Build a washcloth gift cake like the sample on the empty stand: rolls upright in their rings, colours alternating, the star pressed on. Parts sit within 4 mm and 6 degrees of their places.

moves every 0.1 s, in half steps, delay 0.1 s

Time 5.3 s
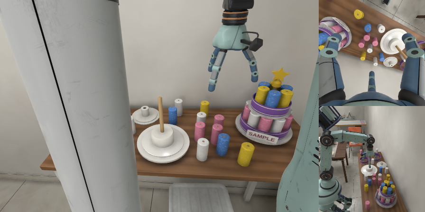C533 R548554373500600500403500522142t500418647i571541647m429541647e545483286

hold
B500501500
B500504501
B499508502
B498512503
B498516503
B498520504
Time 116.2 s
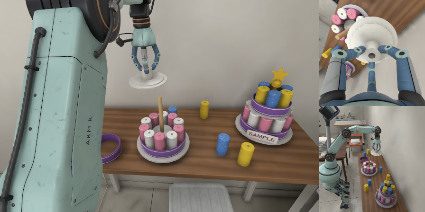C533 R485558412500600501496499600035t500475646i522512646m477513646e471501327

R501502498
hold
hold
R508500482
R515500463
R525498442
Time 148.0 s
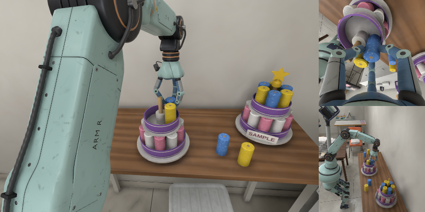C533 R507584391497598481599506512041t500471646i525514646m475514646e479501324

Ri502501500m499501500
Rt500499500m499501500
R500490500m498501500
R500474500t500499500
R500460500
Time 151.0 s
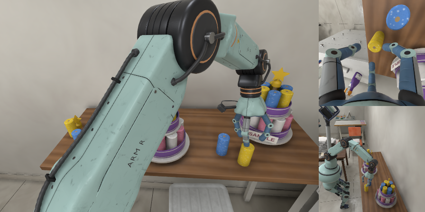C533 R572606359507596471561519577059t500462646i532519646m468519646e508514323

R500528498i499500500m500499500
R500536498t500504499i495497499m505497499
R498538499t500499500i499500500m500500501
R498534500t500505500i494496499m506496499
R500526500t500500501i502501501m499501501
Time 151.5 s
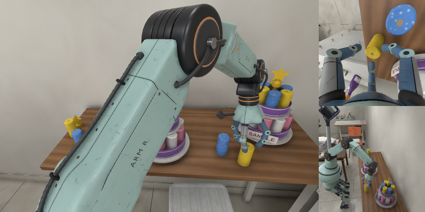C533 R571614359507596471561519577055t500463646i530517646m469518646e509516324

R500516500
hold
R500500500
Rt500506500i494497500m506496500
Rt500512500i489494500m511493500
Rt500512500i489494500m511493500
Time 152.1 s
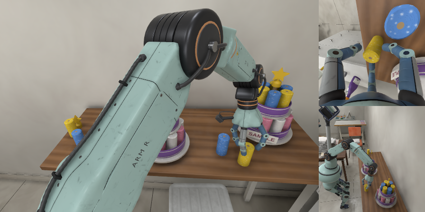C533 R571617359507596471561519577054t500465647i530518647m470518647e510517325

Rt500502499i497498499m504498499
Rt500507497i491494495m510494495
Rt500513494i483490491m518490490
R500496500t500517493i479489490m521488489
R500480500m519489490
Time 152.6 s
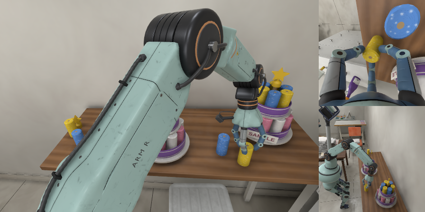C533 R571617359507596471561519577037t500473646i523513646m477513646e510517325

R498458500500498500500
R493434504500496500500t500515494m519488491
R485414508500494500500
R472408513500494500500
R462408520500494500500
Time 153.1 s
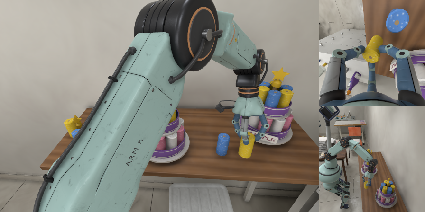C533 R570603360508596472559518579037t500474646i523513646m478513646e506512322

R449416525500494500500
R440422532500494500500
R433430536500494500500
R429436537500492500500
R423444538498492500500
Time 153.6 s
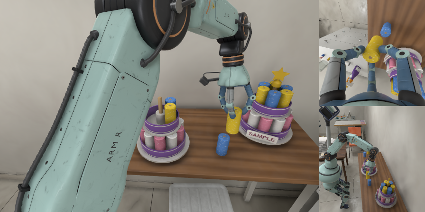C533 R555581367510596473554518582036t500474646i523513646m477513646e495503319

R420450541499494502500
R418452543500494502500
R418454543500494500500
R416458542500496500500i481490491m519487490
R414458544500496502500
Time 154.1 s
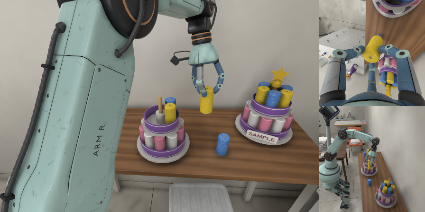C533 R534567378512596473548518586036t500474646i523513646m477513646e484499319

R416458542500494502500
R416456542500494500500
R416456544500494500500
R418462543500494502500
R424486540499492502500
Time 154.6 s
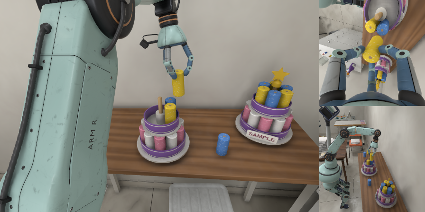C533 R510555390514596474544517588036t500474646i523513646m477513646e476500323

R434512533498492500500
R460528521
R484530508500498502500
R498518500
hold
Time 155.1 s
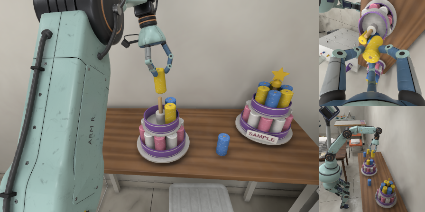C533 R496557397515595474539518590036t500474646i523513646m477513646e472503328

hold
hold
R500520502500496502500
R500538502499492502500
R500548502499492502500
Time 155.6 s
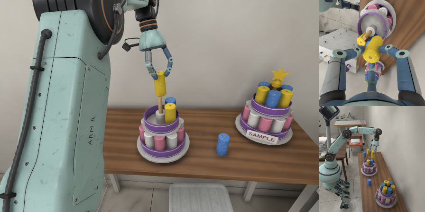C533 R496561397514596475537519591036t500474646i523513646m477513646e472502328

R500552500
R500554500
R500550500
R500548500500502500500
R502544500502504500500
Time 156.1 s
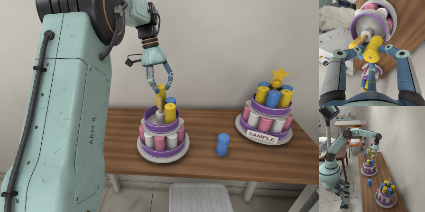C533 R497574397514596475534519592036t500474646i523513646m477513646e472503329

R502538500502506500500
R502532500500506500500
R502526500500504500500
R500520500
R500510500
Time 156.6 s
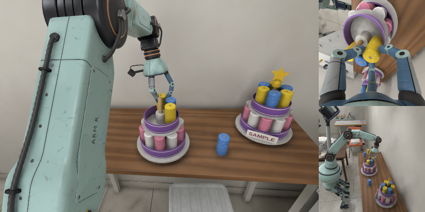C533 R497584397513596474538519590036t500474646i523513646m477513646e473505330

hold
hold
Rt500512496i486492494m514490494
Rt500504498i495497498m505496498
Rt500499500i501501500m499501500
Rt500497500i503502500m498502500
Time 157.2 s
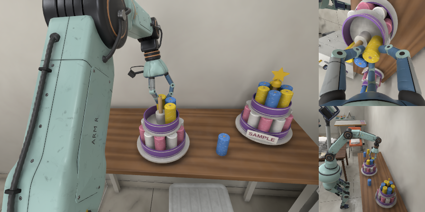C533 R497584397513596474538519590038t500473646i523513646m476513647e473505330

Rt500497500i503502500m497502500
hold
Ri502501500m498501500
Rt500499500i502501500m499501500
R500496500t500499500m499501500
R500482500
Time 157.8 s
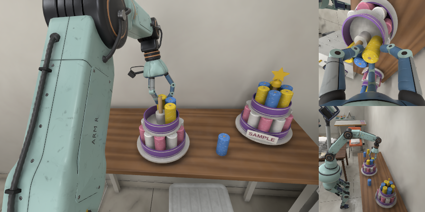C533 R497584397513596474538519590046t500469646i527516646m473515647e473505330

R500466500t500499500
R500454500
R500450500
R504450499500498500500
R513454495500492500500t500499501i501501501m499501500
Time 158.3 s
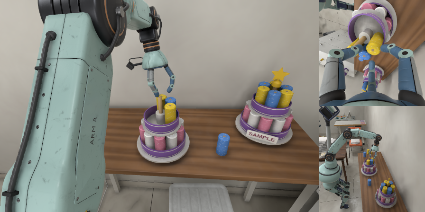C533 R497575397513596475538519590048t500468646i528516646m472516647e472503329

R543476481500482502500
R572500467502474501500t500498500i502501500m498501500
R589518459502472500500
R591526458502472500500t500498500
R589532459500472500500t500499500
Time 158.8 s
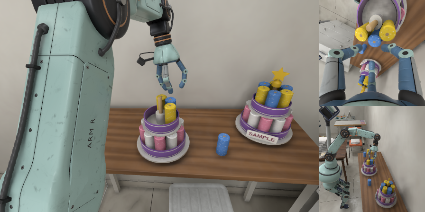C533 R511571391517596479522518596052t500466647i529517647m470517647e476499322

R589534459500472500500t500499500i502501500m499501500
R591536458501474498500
R589538461501474498500t500499500m499501500
R587542461501474498500t500499500
R583548462500474498500t500498500i501501500m498501500
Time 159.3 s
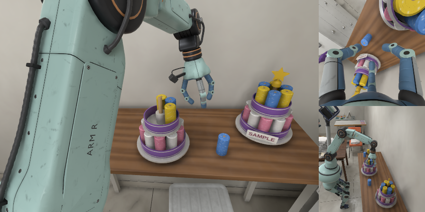C533 R535580380521596484496517598055t500465647i531518646m469518647e482497317

R572560465499472496500
R559574473499470496500i502501500
R539578482499472496500t500499500
R522576490499478496500i501500500
R509556496501486498500
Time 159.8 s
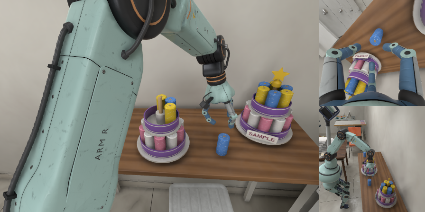C533 R554598372527596489471518594059t500462647i533519647m468519647e489499317

R501532498501492498500
R500514498500496500500
R498504500500498500500
hold
R500500500
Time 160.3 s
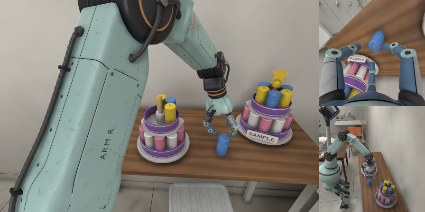C533 R555606372528596492464519592060t500462647i533519647m467519647e491501319

R500502500
R500514500
R498528500t500501500i499499500m502499500
R498536499m501500500
R498536500i499500500m501499500
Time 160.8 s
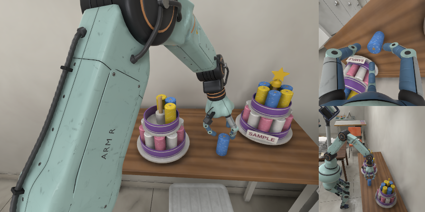C533 R555609372528596492464519592059t500462647i533519647m468519647e492502320

R500532500t500505499i495497499m506497499
R500526500t500501500i499500500m500499500
R500516498m499500500
hold
R500500500
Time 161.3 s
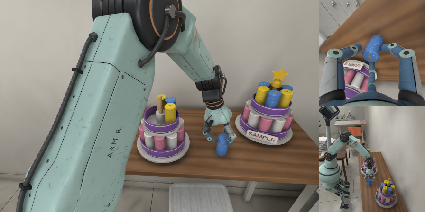C533 R554617372529595492464519592054t500465646i530518646m470517647e494505323

Rt500506500i495497500m506497500
Rt500512500i490494500m511494500
Rt500512500i490494500m511494500
Rt500505500i496497500m504498500
Rt500505497i494496497m508496496
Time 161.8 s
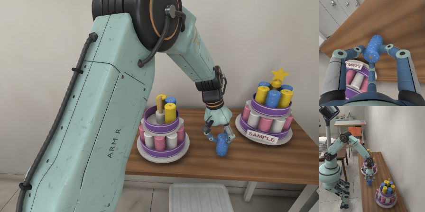C533 R554617372529595492464518592039t500473647i524514647m476514648e494505323

Rt500511495i486492493m515491492
R500498500t500515493i480489490m520488489
R500480500
R500456500m518489491
R496430501500496500500
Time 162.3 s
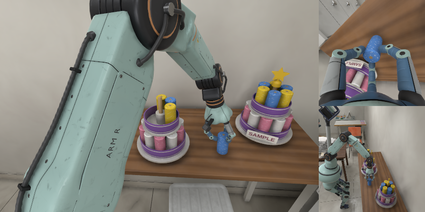C533 R554614372529596492464518592037t500474646i524513646m478513646e493504322

R490412502500494500500
R481402507500494500500
R471402509500494500500
R460404512498494500500
R452408514500494502500
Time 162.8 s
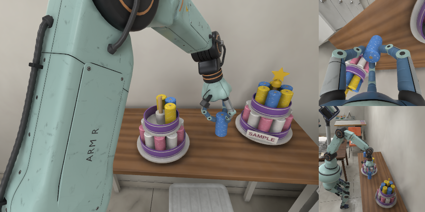C533 R549589373529595494459518590036t500474646i524513646m478513646e486496313

R442416517500494502500
R435420521500492500500
R429428522498492500500
R425434523498494500500
R420442525500496500500
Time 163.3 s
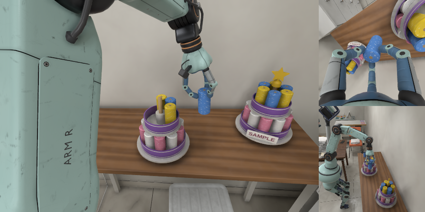C533 R532567378529595496453518587036t500474646i524513646m478513646e476490306

R414446526500494502500
R414450526500494502500i480491490m517488491
R414450528500494500500
R412450527498494500500
R412454527499494502500
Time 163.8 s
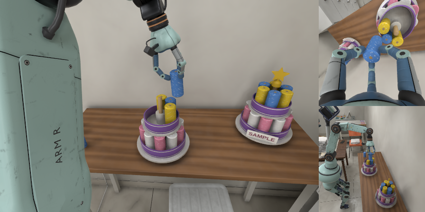C533 R509553385530595497449518584036t500474646i523514646m477513646e469488303

R410470527500492502500
R412492527500492502500i482490491m519490491
R435528521500492500500
R462556512500494500500
R483552504500496502500
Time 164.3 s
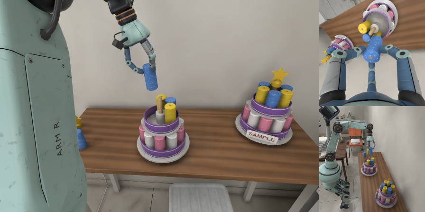C533 R488552391530595499443519580036t500474646i523513646m477513646e465488305

R494532501
R500514500
R500504500
hold
hold
R501518498499492502500
